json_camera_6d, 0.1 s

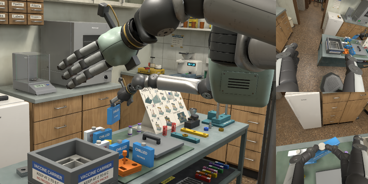R -126 64 1878, -57 49 66, 70 -14 70, 15, tips 0 -17 144, 23 89 140, 0 15 146, -23 89 140. L -102 -57 791, -61 36 70, 66 -26 71, 126, tips 0 76 145, 23 -74 147, 0 -74 147, -23 -74 147. Base. Camera 678, 5 -98 -20
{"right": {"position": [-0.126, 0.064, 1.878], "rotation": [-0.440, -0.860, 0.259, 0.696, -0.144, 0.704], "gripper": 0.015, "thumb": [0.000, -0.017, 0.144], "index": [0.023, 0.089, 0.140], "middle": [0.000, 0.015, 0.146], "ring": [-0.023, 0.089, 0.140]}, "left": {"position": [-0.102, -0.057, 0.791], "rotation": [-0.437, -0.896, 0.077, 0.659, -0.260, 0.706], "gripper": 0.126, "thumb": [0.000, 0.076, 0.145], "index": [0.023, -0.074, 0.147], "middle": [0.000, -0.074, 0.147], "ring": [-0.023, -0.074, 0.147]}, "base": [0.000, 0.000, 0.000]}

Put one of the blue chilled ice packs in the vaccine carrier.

{"right": {"position": [-0.141, 0.066, 1.828], "rotation": [-0.479, -0.853, 0.205, 0.610, -0.157, 0.777], "gripper": 0.000, "thumb": [0.000, 0.001, 0.136], "index": [0.023, 0.089, 0.140], "middle": [0.000, -0.010, 0.133], "ring": [-0.023, 0.089, 0.140]}, "left": {"position": [-0.102, -0.057, 0.791], "rotation": [-0.437, -0.896, 0.077, 0.658, -0.260, 0.706], "gripper": 0.126, "thumb": [0.000, 0.076, 0.145], "index": [0.023, -0.074, 0.147], "middle": [0.000, -0.074, 0.147], "ring": [-0.023, -0.074, 0.147]}, "base": [0.000, 0.000, 0.000]}
